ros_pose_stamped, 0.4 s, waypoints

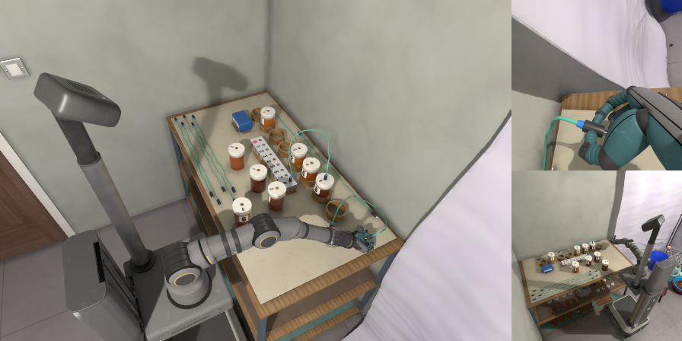R 772 -83 71, 91 36 -23, 12 -73 -68, 4, tips 16 27 90, 17 48 92, 5 38 52. Base. Camera 58 -501 1187, 30 61 -73, 90 -43 0
pose: {position: {x: 0.7719, y: -0.0827, z: 0.0706}, orientation: {x: -0.768, y: 0.153, z: -0.522, w: 0.337}}
gripper: {position: 0.0037}
thumb: {thumb_x: 0.0159, thumb_y: 0.0267, thumb_z: 0.0902}
index: {index_x: 0.0169, index_y: 0.0476, index_z: 0.0921}
middle: {middle_x: 0.0055, middle_y: 0.0385, middle_z: 0.0524}
base: {forward: 0.0000, left: 0.0000, turn_left: 0.000}

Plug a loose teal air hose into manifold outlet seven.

pose: {position: {x: 0.7414, y: -0.0848, z: 0.0455}, orientation: {x: -0.823, y: 0.183, z: -0.401, w: 0.359}}
gripper: {position: 0.0000}
thumb: {thumb_x: 0.0169, thumb_y: 0.0397, thumb_z: 0.0843}
index: {index_x: 0.0178, index_y: 0.0346, index_z: 0.0842}
middle: {middle_x: 0.0055, middle_y: 0.0385, middle_z: 0.0523}
base: {forward: 0.0001, left: 0.0000, turn_left: 0.000}
